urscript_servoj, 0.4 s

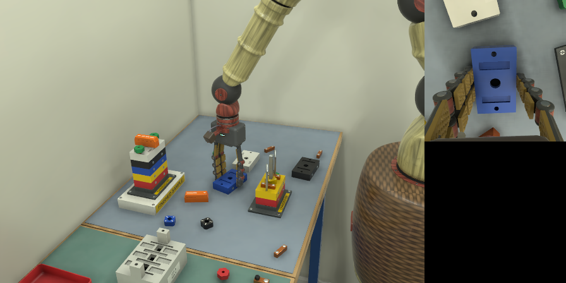R joints 6 19 39 92 0 31 105, 560 -54 28, 0 0 -100, -93 36 0, 57. Torso joints 273. Camera 244 1006 705, 29 -84 -45, -95 -30 -5
servoj([0.1020, 0.3254, 0.6745, 1.6070, -0.0024, 0.5332, 1.8365])
rq_move(144)
set_torso([0.273])

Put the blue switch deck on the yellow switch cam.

servoj([0.1013, 0.2245, 0.6356, 1.6592, 0.0022, 0.6197, 1.7881])
rq_move(163)
